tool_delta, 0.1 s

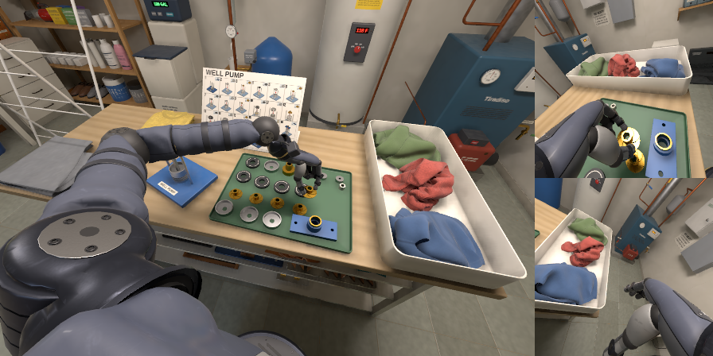R 537 311 107, 0 100 0, 59 0 81, 96, tips 15 -12 123, 21 106 124, 4 106 125, -13 107 122, -28 104 102. L 125 476 402, 16 93 -34, -90 0 -43, 15, tips 15 -25 125, 16 -66 126, 6 -44 66, -10 -40 58, -21 -40 53. Base. Head 36 47. Camera 585, 0 73 68, 100 0 0

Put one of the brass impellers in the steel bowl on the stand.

R500500500 L480537464507500482485t501488497i501512497m500500498r500499498l500499499 B500500500 E500500
